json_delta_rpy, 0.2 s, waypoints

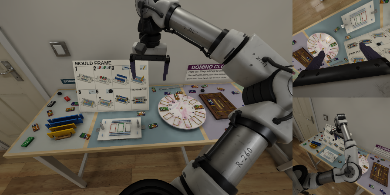R 655 38 1145, 0 0 -100, 0 100 0, 110. Base. Head 6 41. Camera 254 9 1386, 75 8 -66, 10 -99 0

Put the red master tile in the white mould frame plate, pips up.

{"arm": {"position": {"x": 0.0, "y": 0.1, "z": 0.0}}, "base": {"forward": -2.7, "left": 78.5, "turn_left": 0.9}, "head": {"pan": 0.9, "tilt": -0.1}}
